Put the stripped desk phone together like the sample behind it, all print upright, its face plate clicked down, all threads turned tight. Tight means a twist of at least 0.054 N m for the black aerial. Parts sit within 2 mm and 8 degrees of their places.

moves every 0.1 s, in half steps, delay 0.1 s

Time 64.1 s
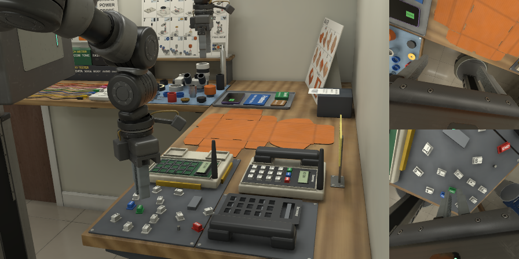C518 R468599447500600500555500417014e444498401 L505555612500600500485500401110e458469649

R488514497500400500500e494520488
R495520497500404500500e496528489
R499516498500424500500
R500512500500446500500
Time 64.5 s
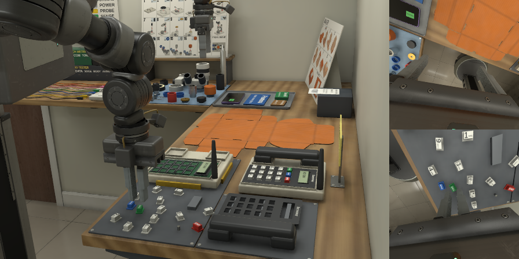C518 R466602446500600500597500474014e443500399 L505555611500600500485500401110e458469649

R500506502500472500500
hold
hold
hold
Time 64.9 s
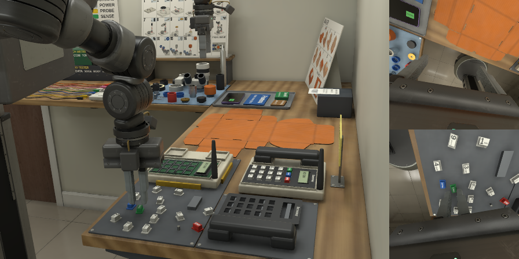C518 R466603446500600500600500492014e443502399 L505555612500600500485500401110e458468649

R500514500
R500526500
R500522500
R500510500
hold
